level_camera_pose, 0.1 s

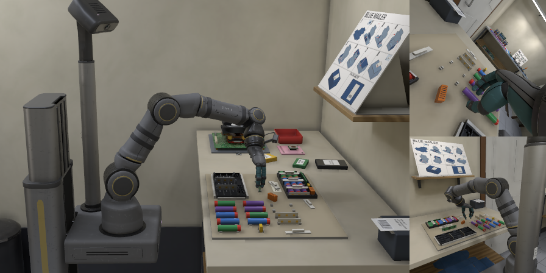R 181 594 1583, -2 100 -6, 4 -6 -100, 23, tips 13 22 104, 20 57 105, 5 57 105. Base. Camera 668, 0 27 96, 100 -1 0
R545649646498600494504494400023t500500500i500500500m500500500 B500500500

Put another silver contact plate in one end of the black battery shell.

R554649631499600497504497400023
